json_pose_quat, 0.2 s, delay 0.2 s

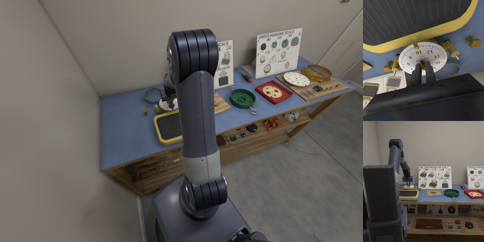R 568 -135 83, 40 -8 -91, 18 98 -1, 13. Base. Camera 5 115 675, 53 -31 -79, -51 -86 0
{"arm": {"position": [0.568, -0.135, 0.083], "rotation": [0.206, 0.087, 0.974, -0.023], "gripper": 0.013}, "base": [0.000, 0.000, 0.000]}

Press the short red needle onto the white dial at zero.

{"arm": {"position": [0.568, -0.135, 0.076], "rotation": [0.207, 0.087, 0.974, -0.024], "gripper": 0.000}}
